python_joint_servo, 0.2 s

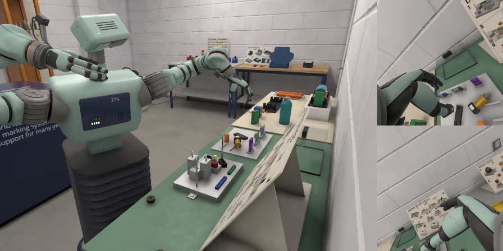R joints 84 82 -21 134 108 -66 143, 400 -75 398, 3 95 -30, 98 -8 -16, 81, tips 13 -10 103, 18 89 104, 3 90 105. L joints 118 136 -90 134 -137 106 -145, 338 492 203, 0 0 -100, -67 -74 0, 47, tips 13 -13 104, 18 -71 105, 3 -73 105. Torso joints 185. Base. Camera 1022 -229 469, -78 52 -36, 56 83 -2
right.servo_j([1.467, 1.427, -0.363, 2.331, 1.882, -1.146, 2.500])
right.gripper.move(0.081)
right.move_thumb(0.013, -0.010, 0.103)
right.move_index(0.018, 0.089, 0.104)
right.move_middle(0.003, 0.090, 0.105)
left.servo_j([2.067, 2.372, -1.564, 2.338, -2.395, 1.854, -2.536])
left.gripper.move(0.047)
left.move_thumb(0.013, -0.013, 0.104)
left.move_index(0.018, -0.071, 0.105)
left.move_middle(0.003, -0.073, 0.105)
torso.move(0.185)
base.move(0.000, 0.000, 0.000)

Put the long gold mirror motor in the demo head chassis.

right.servo_j([1.464, 1.427, -0.362, 2.333, 1.880, -1.144, 2.499])
left.servo_j([2.063, 2.384, -1.607, 2.355, -2.406, 1.810, -2.502])
left.gripper.move(0.045)
left.move_thumb(0.013, -0.010, 0.104)
left.move_index(0.018, -0.068, 0.106)
left.move_middle(0.003, -0.069, 0.105)
